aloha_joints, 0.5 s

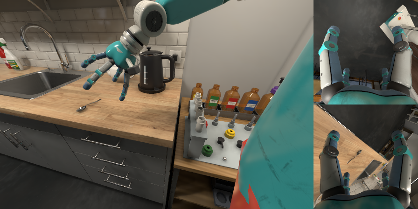R joints 70 73 -84 118 71 -28 38, 479 -195 333, 43 53 -73, 70 31 64, 126, tips 0 -73 123, 72 0 123, 0 72 123, -72 0 123. L joints 65 59 -58 89 -96 92 -48, 507 315 340, 0 0 -100, 0 -100 0, 126, tips 0 73 123, 73 0 123, 0 -73 123, -73 0 123. Torso joints 608. Base. Head -47 33. Camera 137 -65 462, 57 -61 -54, -73 -68 0
[1.139, 1.023, -1.017, 1.550, -1.677, 1.610, -0.842, 1.00, 0.000, 0.073, 0.123, 0.073, 0.000, 0.123, 0.000, -0.073, 0.123, -0.073, 0.000, 0.123, 1.225, 1.276, -1.470, 2.057, 1.237, -0.495, 0.668, 1.00, 0.000, -0.073, 0.123, 0.072, 0.000, 0.123, 0.000, 0.072, 0.123, -0.072, 0.000, 0.123, 0.608, 0.000, 0.000, 0.000, -0.821, 0.575]

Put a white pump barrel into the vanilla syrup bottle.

[1.142, 1.024, -1.015, 1.550, -1.674, 1.616, -0.842, 1.00, 0.000, 0.073, 0.123, 0.073, 0.000, 0.123, 0.000, -0.073, 0.123, -0.073, 0.000, 0.123, 0.907, 1.454, -1.249, 2.024, 1.809, -0.801, 0.094, 1.00, 0.000, -0.073, 0.123, 0.072, 0.000, 0.123, 0.000, 0.072, 0.123, -0.072, 0.000, 0.123, 0.605, 0.000, 0.000, 0.000, -0.821, 0.575]
